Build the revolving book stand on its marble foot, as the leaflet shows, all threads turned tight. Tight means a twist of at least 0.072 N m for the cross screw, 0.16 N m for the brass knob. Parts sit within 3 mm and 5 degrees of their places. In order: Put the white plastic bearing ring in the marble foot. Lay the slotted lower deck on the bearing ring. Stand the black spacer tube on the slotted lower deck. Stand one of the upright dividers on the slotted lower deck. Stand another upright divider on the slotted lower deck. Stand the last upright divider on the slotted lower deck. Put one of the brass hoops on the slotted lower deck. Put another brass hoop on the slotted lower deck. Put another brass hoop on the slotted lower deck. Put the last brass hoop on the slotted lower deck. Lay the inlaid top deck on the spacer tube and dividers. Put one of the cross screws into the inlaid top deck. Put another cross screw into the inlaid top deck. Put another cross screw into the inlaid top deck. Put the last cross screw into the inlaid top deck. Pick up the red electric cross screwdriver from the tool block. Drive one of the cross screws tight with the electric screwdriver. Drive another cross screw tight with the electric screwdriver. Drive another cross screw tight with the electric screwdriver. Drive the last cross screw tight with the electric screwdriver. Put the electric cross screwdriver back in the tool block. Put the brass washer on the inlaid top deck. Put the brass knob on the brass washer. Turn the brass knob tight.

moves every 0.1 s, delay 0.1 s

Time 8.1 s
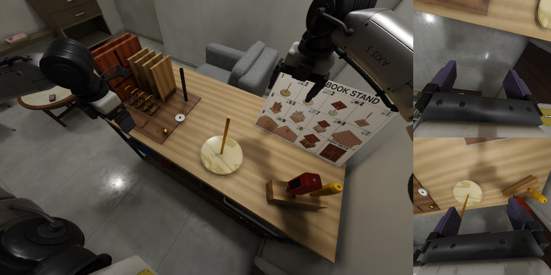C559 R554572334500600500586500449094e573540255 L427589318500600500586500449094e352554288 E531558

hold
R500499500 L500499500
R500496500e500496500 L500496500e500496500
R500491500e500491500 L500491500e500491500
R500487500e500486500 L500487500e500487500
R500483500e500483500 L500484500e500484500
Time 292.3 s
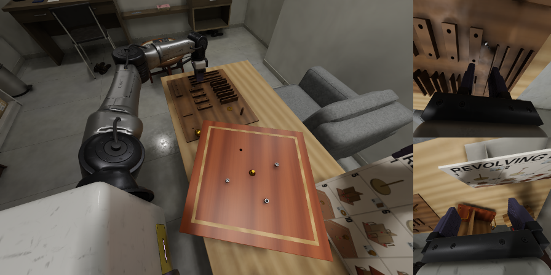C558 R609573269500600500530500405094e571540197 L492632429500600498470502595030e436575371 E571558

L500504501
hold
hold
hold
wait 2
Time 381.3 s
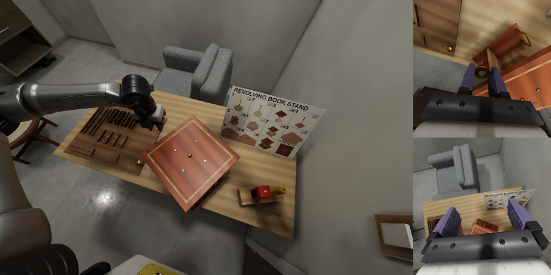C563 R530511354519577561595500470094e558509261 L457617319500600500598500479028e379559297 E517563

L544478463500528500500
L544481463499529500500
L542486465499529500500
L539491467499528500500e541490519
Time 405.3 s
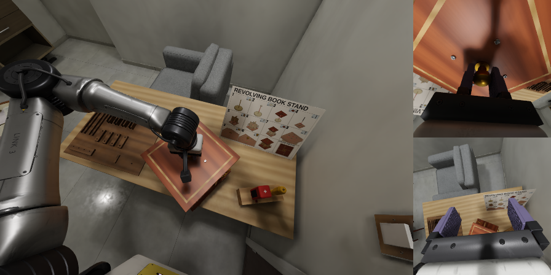C563 R530511354519577561595500470094e559509261 L486619294500600500405500530030e407561312 E517563

L500501500500551500500
L500501500501551500500
L500501500501551500500
L500501500500551500500e500498500
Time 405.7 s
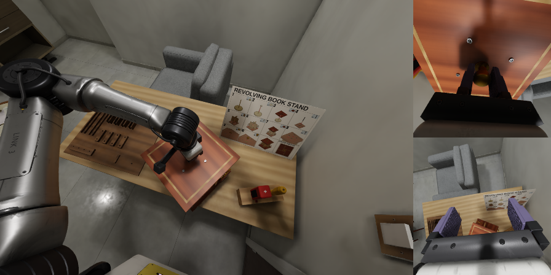C563 R530511354519577561595500470094e559509261 L486619294501600500453500588030e407560312 E517563

L500501500500552500500
L500501500501551500500
L500501500501551500500
L500501500500551500500e501497500
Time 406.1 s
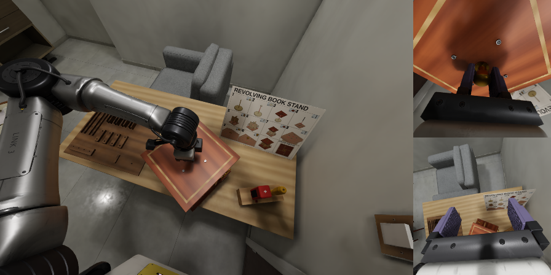C563 R530511354519577561595500470094e559509261 L486619294501600500527500596030e407560312 E517563

L500501500500552500500
L500501500501551500500
L500501500501551500500
L500501500500551500500
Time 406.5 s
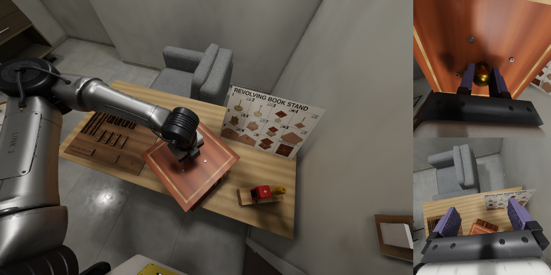C563 R530511354519577561595500470094e559509261 L485619294500600500587500550030e407560312 E517563

L500501500500552500500e500497500
L500501500500551500500
L500501500500551500500
L500501500501551500500
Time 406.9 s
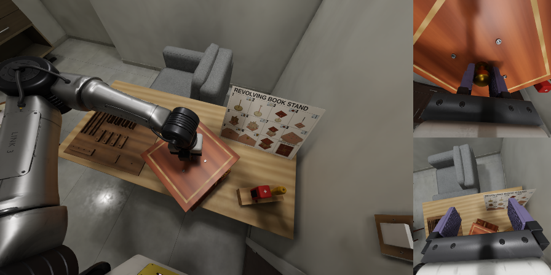C563 R530511354519577561595500470094e559509261 L486619294500600500597500475030e407559312 E517563

L500501500501552500500e500498500
L500501500500552500500
L500501500500550500500
L500501500500544500500
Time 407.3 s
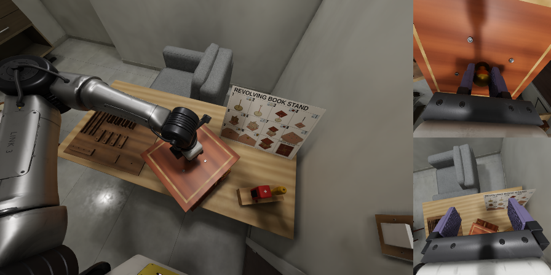C563 R530511354519577561595500470094e558509261 L486619294500600500551500414030e407558312 E517563

L500501500500537500510e501498500
L500501500500522500508
hold
hold
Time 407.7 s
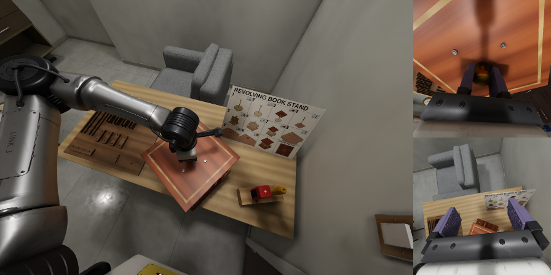C563 R530511354519577561595500470094e559509261 L486619294500600500510500400030e407558312 E517563

hold
hold
hold
hold
L500499500500485500500
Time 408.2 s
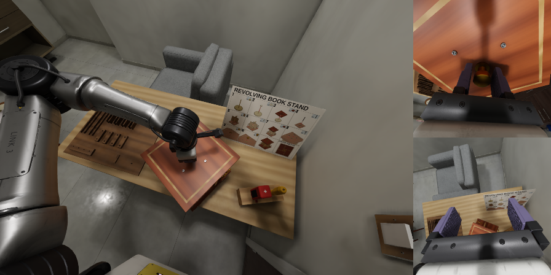C563 R530511354519577561595500470094e559509261 L486619294500600500510500401038e407558312 E517563

L500500500500469500500
L500500500500458500500
L500500499500452500500e501499500
L500500500500449500500
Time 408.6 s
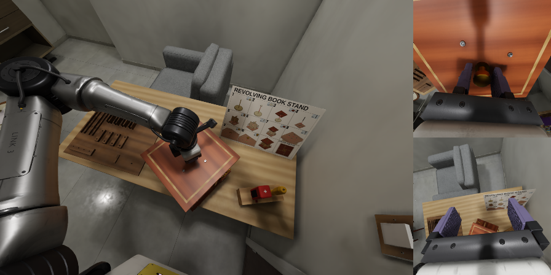C563 R530511354519577561595500470094e559509261 L486619294500600500563500422038e407559312 E517563

L500500500500449500500
L500500500500449500500e501500500
L500500500500448500500
L500500500500448500500
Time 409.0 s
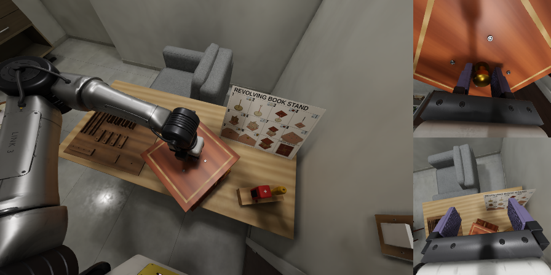C563 R530511354519577561595500470094e558509261 L486619294500600500599500489038e407559312 E517563

L500500500500449500500e501500500
L500500500500449500500
L500500500500449499500
L500500500500449499500e498500500
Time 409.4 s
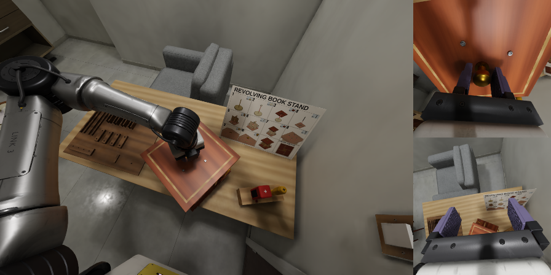C564 R527513353520577561595500469094e554511259 L482621293500600500579500561038e403562311 E517563

L500500500500449500500
L500500500500448500500
L500500500500449500500e499501500
L500500500500449500500
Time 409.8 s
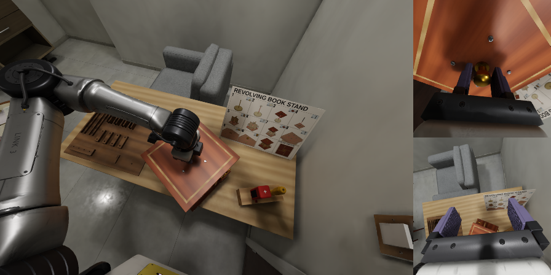C563 R530511354519577561595500470094e559509261 L486619294500600500514500599038e407560312 E517563

L500500500500448500500
L500500500500449499500e500499499
Re500500500 L500500500500449499500
L500500500499449500500
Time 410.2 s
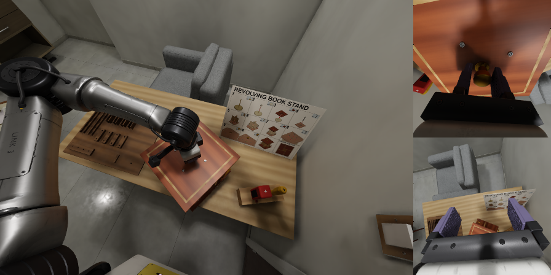C563 R527513353520577561595500469094e554511259 L482621293500600500441500581038e403562311 E517563

L501500500499449500500
L500501500500449500500
L499500500500449500500
L500500500500449500500e501499500
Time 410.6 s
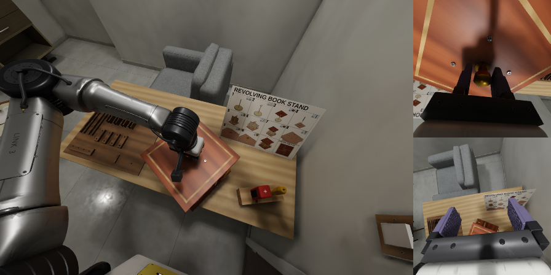C563 R530511354519577561595500470094e558509261 L485619294500600500401500516038e406561312 E517563

L500500500500449500500
L500500500500455500500
L500500500500464500491
L500500500500478500500
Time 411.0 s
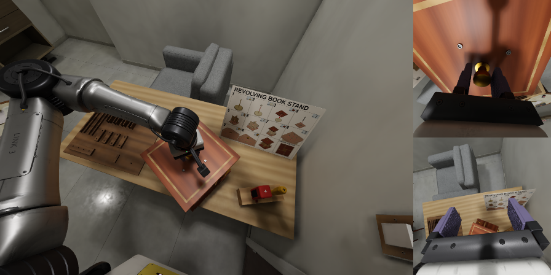C564 R527513353520577561595500469094e554511259 L482621293500600500412500452038e403564311 E517563

hold
hold
hold
L500500500500500500491
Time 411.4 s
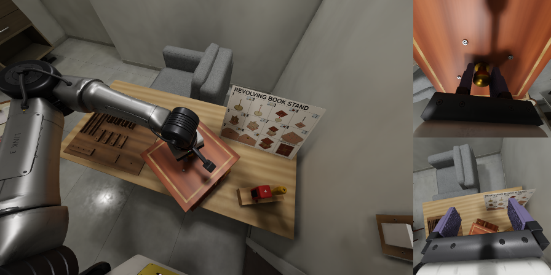C564 R527513353520577561595500469094e554511259 L482621293500600500416500446031e403564311 E517563

hold
hold
L500500500500500500491
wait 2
L500500500500515500500
L500500500500531500500e500496500
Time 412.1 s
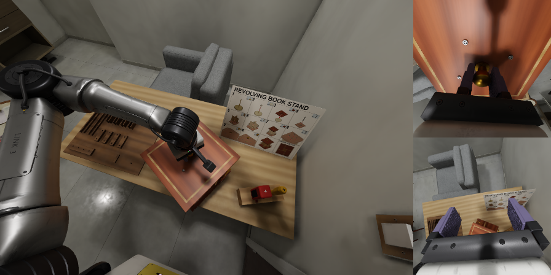C564 R527513353520577561595500469094e554511259 L482621293500600500411500454030e403564311 E517563

L500500500500542500500
L500500500500548500500
L500500500500551500500
L500500500500552500500e500497500
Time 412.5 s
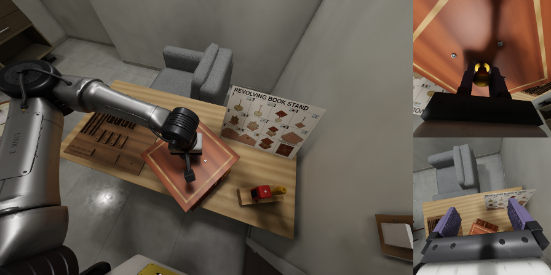C563 R530511354519577561595500470094e558509261 L486619294500600500402500520030e407561312 E517563

L500500500500551500500
L500500500500551500500
L500500500500551500500
L500500500501551500500e500497500
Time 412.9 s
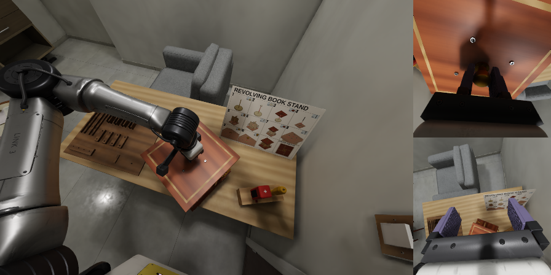C563 R530511354519577561595500470094e559509261 L486619294500600500444500583030e407561312 E517563

L500500500501551500500
L500500500500552500500
L500500500501552500500
L500500500501551500500e501497500
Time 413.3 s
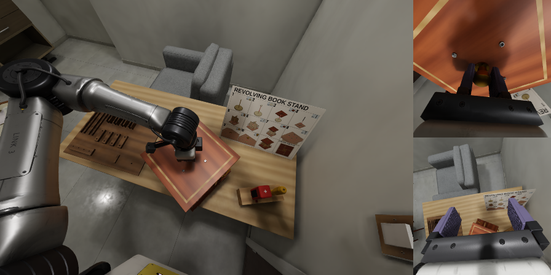C563 R530511354519577561595500470094e558509261 L486619294500600500518500598030e407560312 E517563

L500500500500551500500
L500500500500551500500
L500500500501551500500e501498500
L500500500501552500500
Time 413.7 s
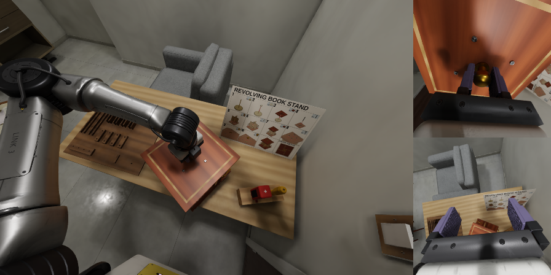C563 R530511354519577561595500470094e558509261 L485619294500600500581500558030e407559312 E517563

L500500500500552500500
L500500500500551500500e500498500
L500500500500551500500
L500500500500551500500
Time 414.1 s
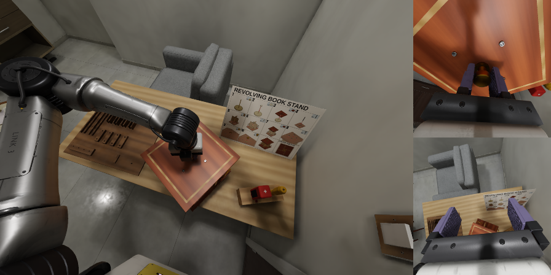C563 R530511354519577561595500470094e559508261 L486619294500600500599500484030e407559312 E517563

L500500500500551500500
L500500500500552500500e500497500
L500500500500551500500
L500500500500550500500
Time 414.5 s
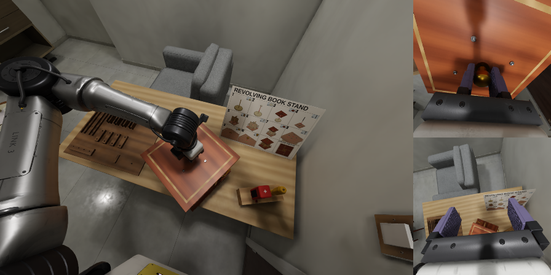C563 R530511354519577561595500470094e559509261 L486619294500600500560500420030e407559312 E517563

L500500500500545500500
L500500500500537500510e500497500
L500500500500521500508
L500500500500507500500
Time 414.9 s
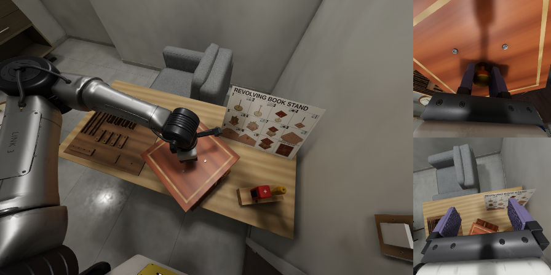C563 R530511354519577561595500470094e559509261 L486620294500600500511500401030e407558312 E517563

hold
hold
hold
hold
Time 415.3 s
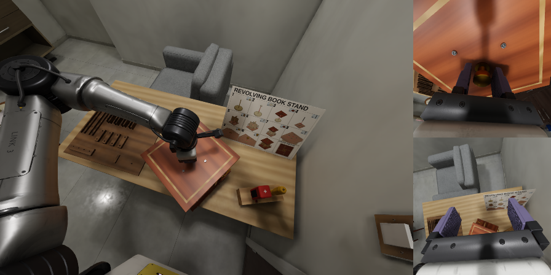C563 R530511354519577561595500470094e559509261 L486619294500600500510500401040e407558312 E517563

hold
hold
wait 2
L500500500500485500500
L500500500500469500500
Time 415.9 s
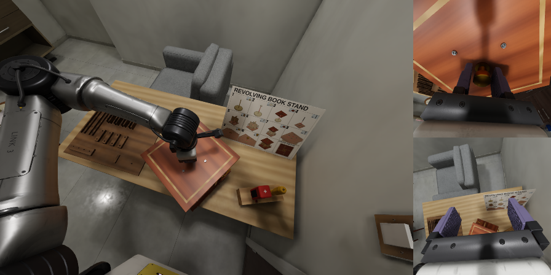C563 R530511354519577561595500470094e559509261 L486620294500600500513500401038e407558312 E517563

L500500500500459500500
L500500500500453500500e499499500
L500500500500449500500
L500500500500449500500
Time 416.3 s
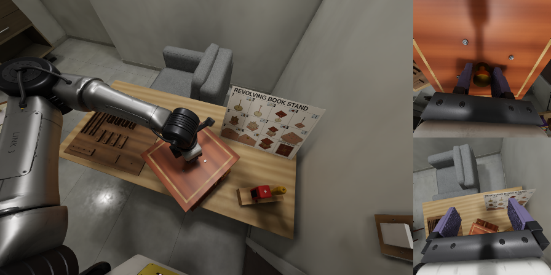C563 R530511354519577561595500470094e559509261 L485620294500600500570500429038e407559312 E517563

L501500499500449500500e501501500
Re500501500 L500500500500449500500
L500500500500449500500
L500500500500449500500
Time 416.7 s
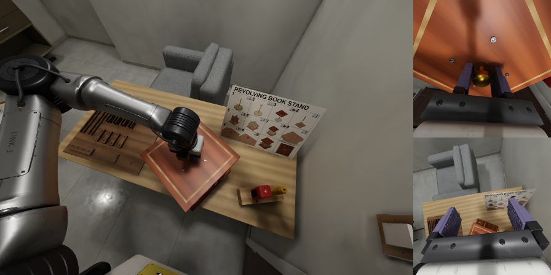C564 R527513353520577561595500469094e554511259 L482621293500600500600500498038e404561311 E517563

L500501500500449500500
L500500500500449500500e500499500
L500500500500448500500
L500499500500448500500
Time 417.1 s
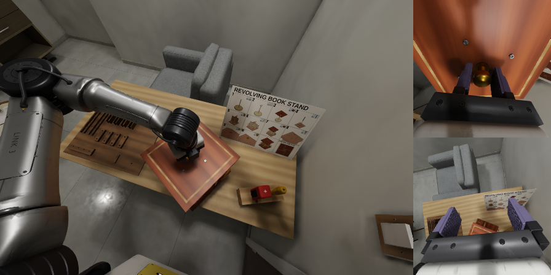C563 R530511354519577561595500470094e558509261 L486619294500600500573500569038e407559312 E517563

L500500500500449499500
L500500500500449500500e500499500
L500500500500449500500
L500500500500449500500
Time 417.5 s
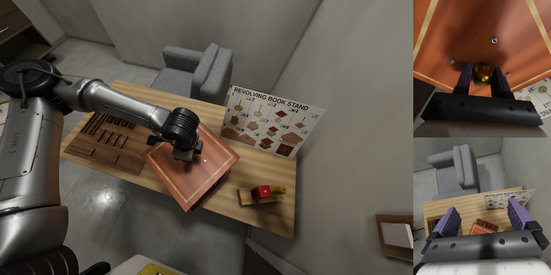C563 R530511354519577561595500470094e558509261 L486619294500600500504500600038e407560312 E517563

L500500500500449500500
L500500500500449500500e500499500
L500500500500449500500
L500500500500449500500
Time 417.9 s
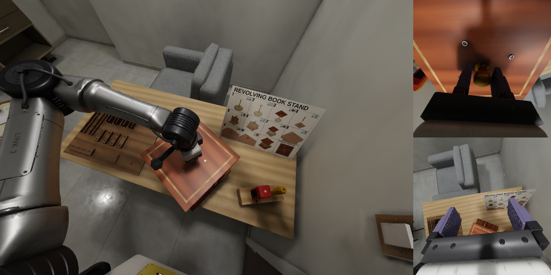C563 R530511354519577561595500470094e558509261 L486619294500600500433500574038e407560312 E517563

L500500500500449500500e500500500
L500500500500449500500
L500500500500449500500
L500500500500450500500
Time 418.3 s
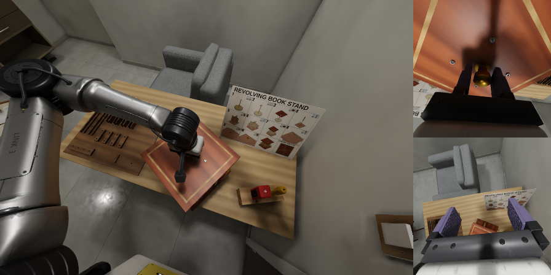C564 R527513353520577561595500469094e554512260 L482622293500600500400500508038e403564311 E517563

L500500500500455500500e501499500
L500500500500464500491
L500500500500479500500
hold
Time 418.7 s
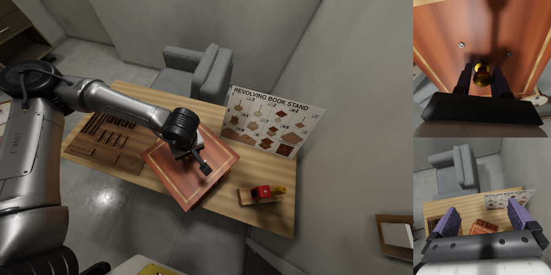C563 R530511354519577561595500470094e559509261 L486619294500600500414500449038e407561312 E517563

L500500500500499500500
L500500500500500500491
hold
hold
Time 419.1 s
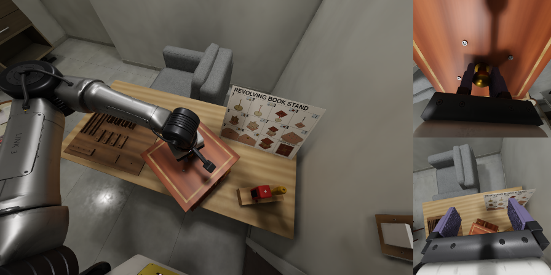C563 R530511354519577561595500470094e558509261 L486619294500600500416500446031e407561312 E517563

L500500500500500500491
hold
hold
L500500500500515500500
L500500500500531500500
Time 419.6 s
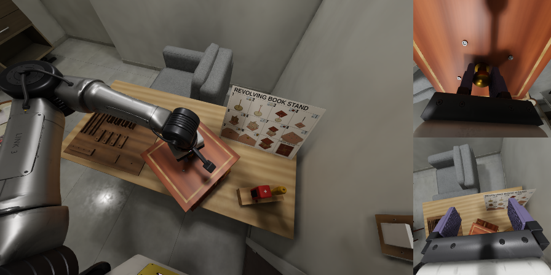C563 R530511354519577561595500470094e559509261 L486619294500600500414500449030e407561312 E517563

L500500500500542500500e500497500
L500500500500548500500
L500500500500551500500
L500500500500552500500
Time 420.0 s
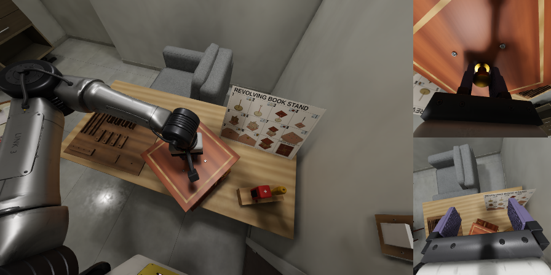C563 R530511354519577561595500470094e559509261 L486619294500600500401500511030e407561312 E517563

L500500500500552500500e499497500
L501500500500551500500
L501500500500551500500
L501500500500552500500e501498500
